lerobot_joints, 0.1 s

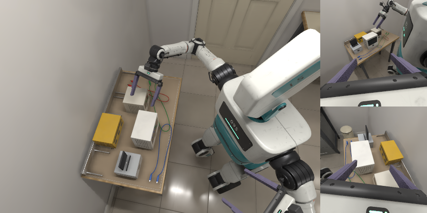R joints -23 69 44 121 -84 75 -16, 431 -370 235, 54 40 -74, 58 -81 -2, 124. L joints 3 57 55 144 -48 93 -4, 248 202 360, 31 -78 -55, -92 -40 4, 128. Torso joints 327. Camera 507 182 1142, -14 -45 -88, -93 38 -4
{"right_j1.pos": -22.9, "right_j2.pos": 69.3, "right_j3.pos": 43.6, "right_j4.pos": 120.7, "right_j5.pos": -84.3, "right_j6.pos": 75.2, "right_j7.pos": -16.4, "right_grip.pos": 97, "left_j1.pos": 2.6, "left_j2.pos": 57.5, "left_j3.pos": 55.2, "left_j4.pos": 143.8, "left_j5.pos": -48.2, "left_j6.pos": 92.8, "left_j7.pos": -4.2, "left_grip.pos": 100, "t1.pos": 327.5}

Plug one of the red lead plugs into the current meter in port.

{"right_j1.pos": -24.9, "right_j2.pos": 64.2, "right_j3.pos": 50.7, "right_j4.pos": 122.2, "right_j5.pos": -90.0, "right_j6.pos": 81.2, "right_j7.pos": -10.9, "right_grip.pos": 72, "left_j1.pos": 2.6, "left_j2.pos": 57.5, "left_j3.pos": 55.2, "left_j4.pos": 143.8, "left_j5.pos": -48.2, "left_j6.pos": 92.8, "left_j7.pos": -4.1, "left_grip.pos": 100, "t1.pos": 327.5}
